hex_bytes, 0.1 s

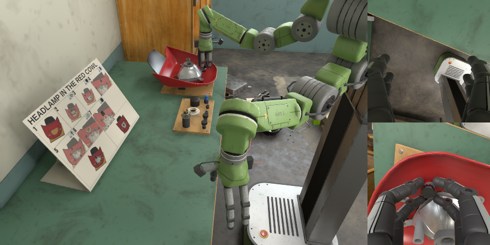R 94 673 1352, -1 100 0, 14 0 -99, 14, tips 18 -15 146, 18 15 147, -18 15 147, -18 -15 146. L 103 605 463, 0 100 0, -20 0 98, 126, tips 18 74 147, 18 -74 147, -18 -74 147, -18 74 147. Base. Camera 730, -1 61 79, 100 2 0

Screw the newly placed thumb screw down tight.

8097FA7FE8017F8524E3C800800800800800800800800800800800800800800800800800800000800800800800800800800800800800800800800800800
